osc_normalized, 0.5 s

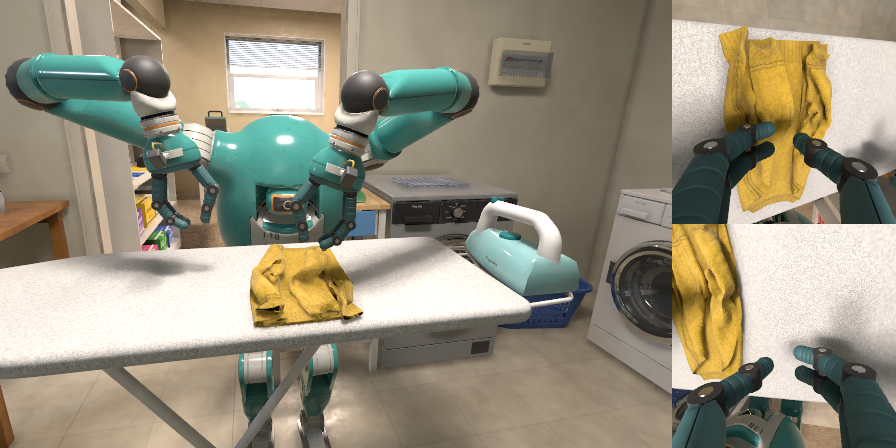R 428 -196 986, 1 23 -97, -6 -97 -23, 20, tips 0 -19 145, 12 18 146, -12 18 146. L 531 7 973, -2 -31 -95, -7 -95 32, 17, tips 0 18 146, 12 -17 146, -12 -17 146. Camera 1115 -94 1165, -94 22 -28, 22 98 2

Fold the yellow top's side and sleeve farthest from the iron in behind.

[0.000, 0.000, 0.000, 0.000, 0.000, 0.000, 0.68, 0.000, 0.000, 0.000, 0.000, 0.000, 0.000, 0.000, 0.000, 0.000, 0.022, -0.304, -0.151, 0.003, 0.005, -0.001, 0.72, 0.000, 0.000, 0.000, 0.000, 0.000, 0.000, 0.000, 0.000, 0.000]
